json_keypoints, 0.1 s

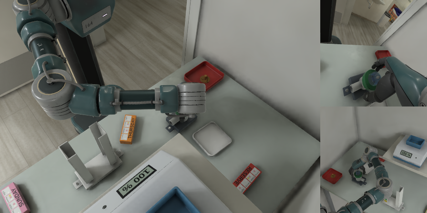R 550 -20 79, -1 1 -100, -56 83 1, 71, tips 15 4 124, 24 90 126, 6 90 126, -10 40 66, -22 40 59. Camera 800 -410 738, -38 43 -82, 75 66 -1
{"arm": {"points": [551.1, -21.3, 198.6, 576.1, -57.2, 77.9, 524.8, 17.9, 79.2], "thumb": [14.9, 3.9, 124.4], "index": [23.8, 89.9, 125.7], "middle": [5.9, 89.9, 125.6], "ring": [-9.8, 40.1, 65.7], "little": [-21.7, 39.5, 59.5]}}

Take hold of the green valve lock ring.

{"arm": {"points": [550.5, -20.8, 200.1, 579.4, -54.9, 79.9, 521.6, 15.1, 80.4], "thumb": [14.3, 3.3, 124.4], "index": [23.7, 89.7, 125.7], "middle": [5.9, 90.4, 125.6], "ring": [-9.8, 40.2, 65.8], "little": [-21.6, 39.5, 59.5]}}
